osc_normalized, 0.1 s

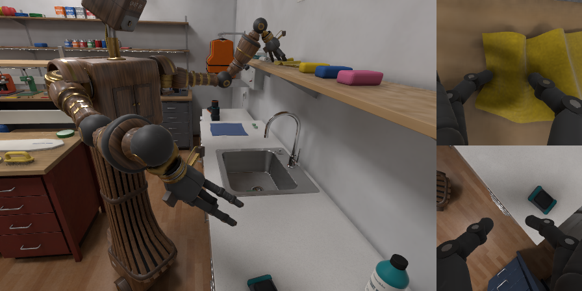R 763 -214 1234, 5 48 -87, 98 15 14, 42, tips 0 -31 145, 23 103 129, 0 29 146, -23 103 129. L 513 753 1522, 45 49 -74, 72 -69 -2, 46, tips 0 34 145, 23 -98 133, 0 -29 146, -23 -100 131. Camera 1066 -533 1609, -56 71 -43, 78 63 2

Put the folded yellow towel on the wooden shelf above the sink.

[0.000, 0.000, 0.000, 0.000, 0.000, 0.000, 0.33, 0.000, 0.000, 0.000, 0.000, 0.000, 0.000, 0.000, 0.000, 0.000, 0.000, 0.000, 0.000, -0.014, 0.012, -0.002, 0.000, 0.000, 0.000, 0.79, 0.000, -0.015, -0.003, 0.000, 0.018, 0.014, 0.000, 0.019, -0.006, 0.000, 0.013, 0.014]
